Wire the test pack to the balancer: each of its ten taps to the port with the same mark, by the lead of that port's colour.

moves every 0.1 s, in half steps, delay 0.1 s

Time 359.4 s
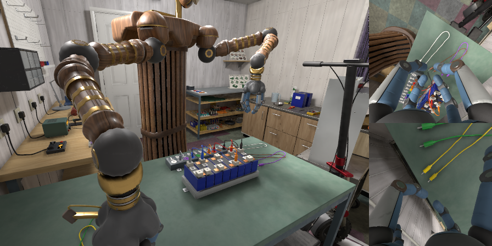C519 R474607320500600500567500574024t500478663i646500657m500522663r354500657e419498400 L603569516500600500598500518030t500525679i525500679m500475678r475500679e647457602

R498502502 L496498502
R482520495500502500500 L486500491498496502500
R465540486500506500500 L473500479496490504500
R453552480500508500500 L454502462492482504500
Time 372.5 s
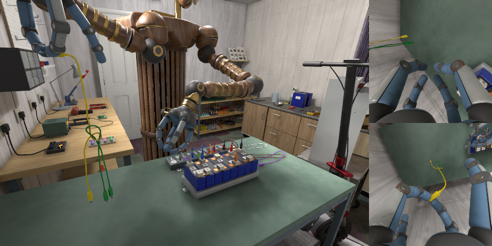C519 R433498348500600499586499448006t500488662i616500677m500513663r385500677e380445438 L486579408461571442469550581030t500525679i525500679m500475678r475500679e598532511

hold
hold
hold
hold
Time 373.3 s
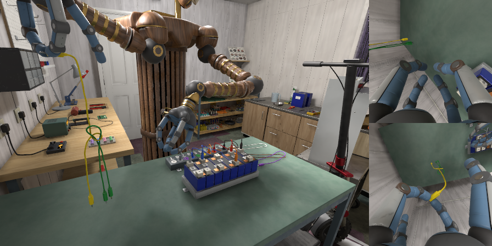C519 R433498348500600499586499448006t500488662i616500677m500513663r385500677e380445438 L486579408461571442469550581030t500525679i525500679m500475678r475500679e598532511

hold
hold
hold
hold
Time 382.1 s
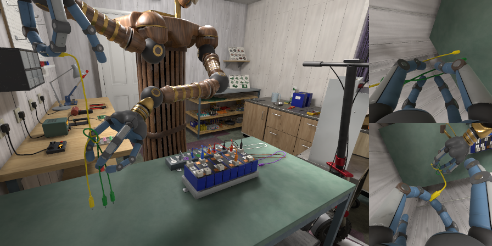C519 R433498348500600500585500448006t500488662i616500677m500513663r385500677e380444438 L445567360462550422452562563036t500527679i528500679m500471679r472500679e545526490

Lt500495500i495500500m500504500r505500500
Lt500495500i495500500m500505500r505500500
Lt500495500i495500500m500505500r506500500
Lt500495500i495500500m500505500r506500500
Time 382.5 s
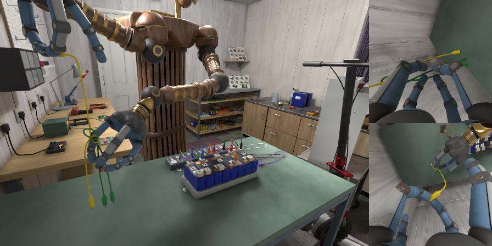C519 R433498348500600500585500448006t500488662i616500677m500513663r385500677e380444438 L445567360462550422452562563025t500521679i522500679m500476679r478500679e545526490

Lt500495500i495500500m500505500r506500500
Lt500495500i494500500m500505500r506500500
Lt500495500i494500500m500505500r506500500
Lt500494500i494500500m500505500r506500500
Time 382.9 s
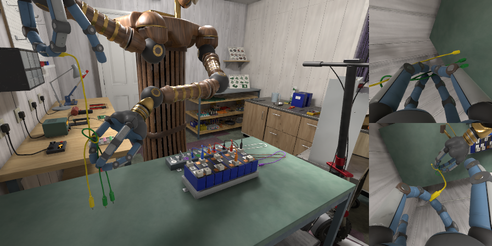C519 R433498348500600500585500448006t500488662i616500677m500513663r385500677e380444438 L445567360462550422452562563014t500515679i517500679m500481679r484500680e545526490

Lt500494499i494500499m500506499r507500499
Lt500494499i493500499m500506500r508500499
Lt500493499i493500499m500506499r509501500
Lt500493499i491500500m500507499r510501499
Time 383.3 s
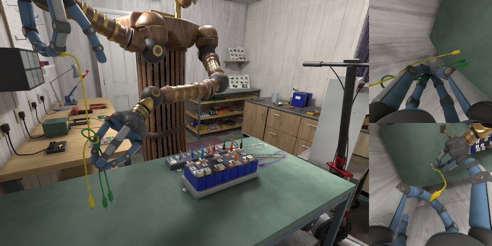C519 R433498348500600500585500448006t500488662i616500677m500513663r385500677e380444438 L445567360462550422452562563006t500511680i513500680m500485680r488499681e545526490

Lt500491499i490500499m501509499r504501497
Li489500498m501511500
Lt500492498i492501497m501512498
Lt500490495i486501493m501513492r513501495
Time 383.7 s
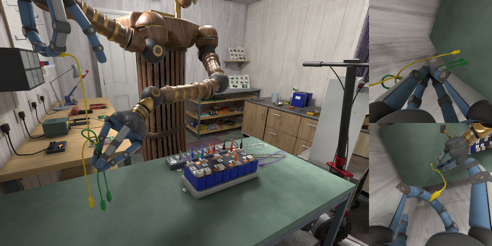C519 R433498348500600500585500448006t500488662i616500677m500513663r385500677e380444438 L445567360462550422452562563002t500508683i512499684m499486684r489499682e545526490

Lt500483491i475500487m500522484r523501490
Lt500476487i466499481m500530478r532500484
Lt500475486i465501479m501532477r534501481
Lm501533478
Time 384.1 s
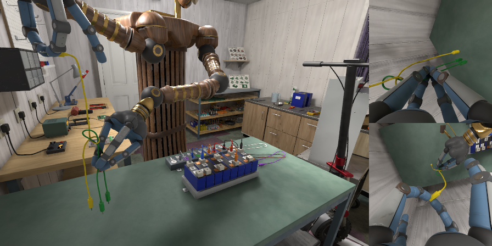C519 R433498348500600500585500448006t500488662i616500677m500513663r385500677e380444438 L445567360462550422452562563001t500507682i510498684m499487683r490498683e545526490

Lr534502480
Lm501533479
hold
hold
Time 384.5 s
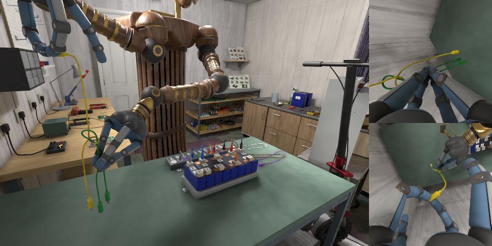C519 R433498348500600500585500448006t500488662i616500677m500513663r385500677e380444438 L445567360462550422452562563000t500507682i510497684m499487683r490498684e545526490

hold
hold
hold
L500512506
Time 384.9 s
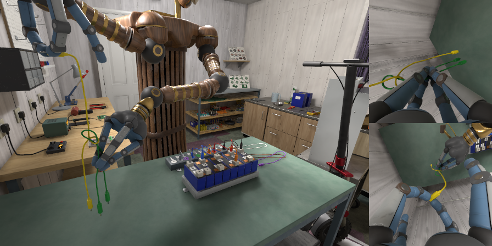C519 R433498348500600500585500448006t500488662i616500677m500513663r385500677e380444438 L445567360462550422452562563000t500507682i510497684m499487683r490498684e545526490

L502526508502500500500
L502532510504500500500
L502528508
L502530508502502498500
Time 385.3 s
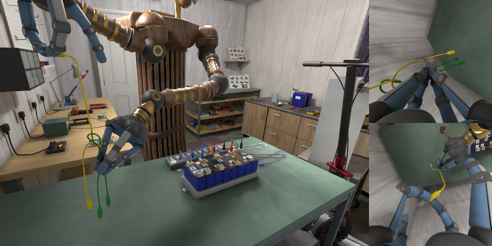C519 R433498348500600500585500448006t500488662i616500677m500513663r385500677e380444438 L445572361462551423452560564000t500507682i510497684m499487683r490498684e545528491

L502530510502502498500
L502530510504500498500
L502530510e484500499
L500528508502500498500
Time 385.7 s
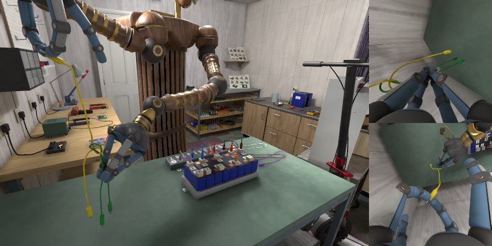C519 R433498348500600500585500448006t500488663i616500677m500513663r385500677e380444438 L445579362462553424454560565000t500507682i510497684m499487683r490498684e544531492

L502530508502500498500
L502530510504500500500
L502526510
L500516508
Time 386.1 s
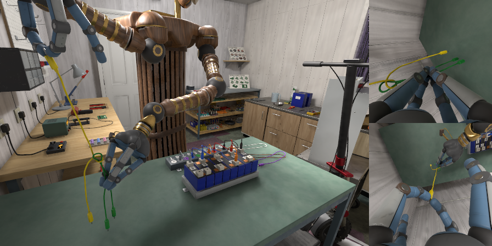C519 R433498348500600500585500448006t500488663i616500677m500513663r385500677e380444438 L446586363462555426454559567000t500507682i510497684m499487683r490498684e543532493

L500506506500500498500
hold
hold
hold
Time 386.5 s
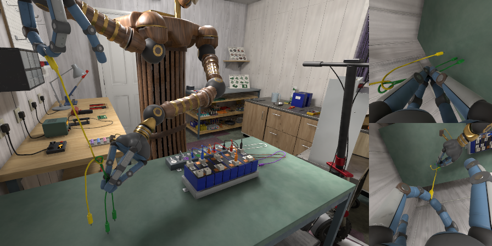C519 R433498348500600500585500448006t500488663i616500677m500513663r385500677e380444438 L446588364463556426454559567000t500507682i510497684m499487683r490498684e542533493

hold
hold
hold
hold
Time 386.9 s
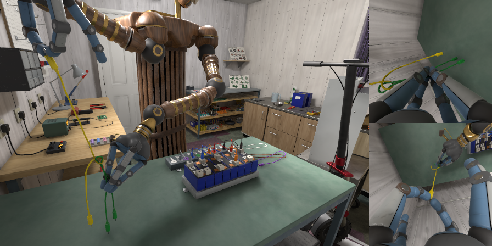C519 R433498348500600500585500448006t500488663i616500677m500513663r385500677e380444438 L446588364463556426455559567000t500507682i510497684m499487683r490498684e542533493

Rm501484487
hold
hold
R494502498 L500498508
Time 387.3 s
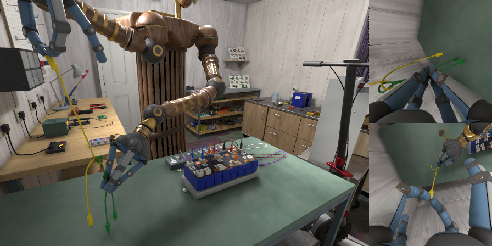C519 R433498348500600500585500448006t500487663i616500677m500513663r385500677e380444438 L446588364463556426454559567000t500507682i510497684m499487683r490498684e542533493

R486510491 L503498514500502500500
R479516483 L503498516
R473520477 L505496518
R469524473e507520480 L505496522
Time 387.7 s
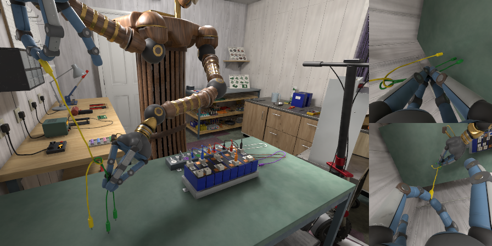C519 R431500345500600500585500448006t500488663i616500677m500513663r385500677e380446436 L446588365462556426455559567000t500507682i510497684m499487683r490498684e544534494

R469530471e507522480 L507496522500502500500
R469534471e507528476 L505496526
R465538470e507532476 L507496528502502500500
R465546470e507534476 L505498530e514500501
